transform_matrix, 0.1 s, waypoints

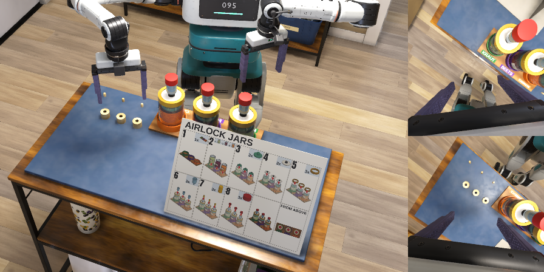R 480 -330 197, 0 0 -100, -22 98 0, 128. L 332 119 203, 1 0 -100, 46 -89 1, 128. Base. Camera 1689 -67 1318, -69 0 -73, -4 100 4
right matrix: -0.976 -0.218 0.004 0.480 -0.218 0.976 0.002 -0.330 -0.004 0.001 -1.000 0.197; gripper: 0.128
left matrix: 0.888 0.459 0.010 0.332 0.459 -0.888 -0.004 0.119 0.007 0.008 -1.000 0.203; gripper: 0.128
base: 0.000 0.000 0.000

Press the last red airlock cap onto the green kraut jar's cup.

right matrix: -0.977 -0.215 0.002 0.480 -0.215 0.977 0.007 -0.330 -0.003 0.006 -1.000 0.198
left matrix: 0.888 0.460 -0.004 0.331 0.460 -0.888 0.001 0.120 -0.003 -0.003 -1.000 0.197
